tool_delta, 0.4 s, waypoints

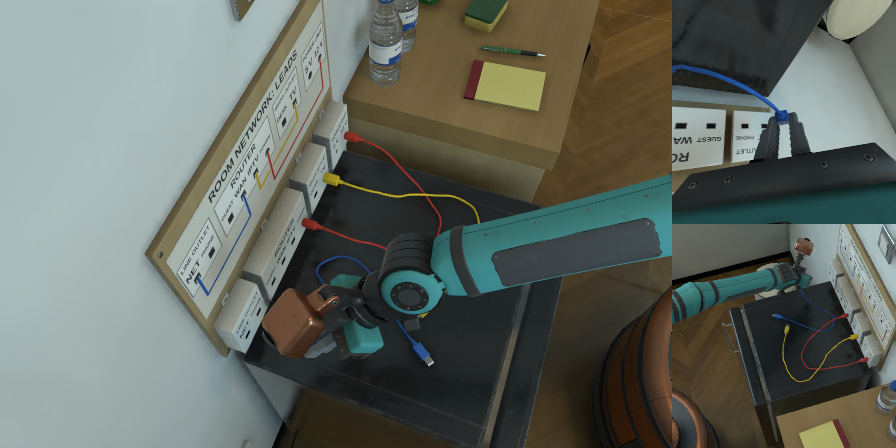R -89 857 286, -66 73 -17, 26 2 -96, 15. Camera 976, -5 86 50, 100 6 0

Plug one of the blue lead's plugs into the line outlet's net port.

R479487528540492544485
